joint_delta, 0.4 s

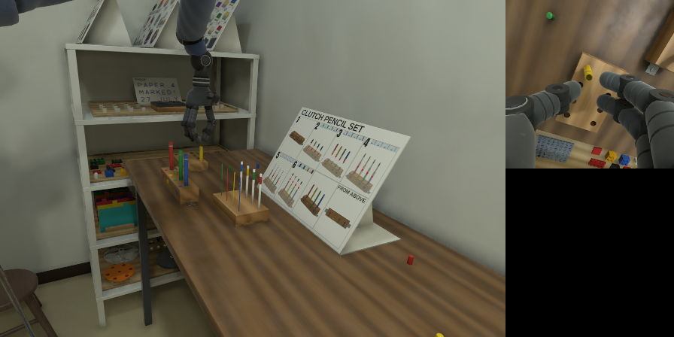R joints 110 -4 -118 78 -69 27 -19, 794 180 126, -5 -5 -100, -99 -16 6, 19, tips 0 -21 176, 15 21 178, -15 20 178. Torso joints 628. Base. Camera 178 -846 412, 62 72 -32, 77 -64 5

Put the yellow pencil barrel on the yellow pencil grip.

R499502501504503494503501t500499500i500501500m500500500 B500500500
